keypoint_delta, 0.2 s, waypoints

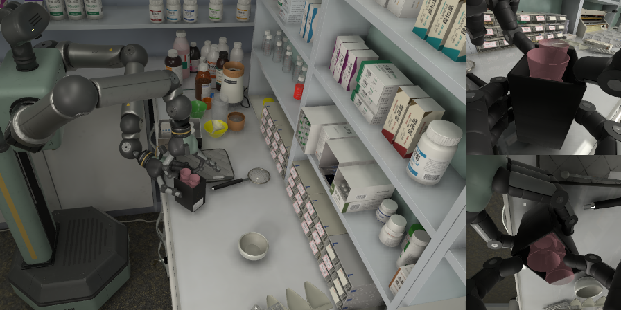R -93 879 916, 10 97 -22, 94 -1 35, 46, tips 0 -33 128, 23 102 130, 0 31 131, -23 102 129. L -95 930 921, 84 23 -49, -50 0 -87, 57, tips 0 40 145, 23 -34 147, 0 -34 146, -23 -35 146. Camera 992, 4 65 76, 100 -7 0

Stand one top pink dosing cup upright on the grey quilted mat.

R500502500514499505487499495t500510501i500501499m500492500r500500500 L500500500507500513492500487t500485497i500508499m500508499r500509499
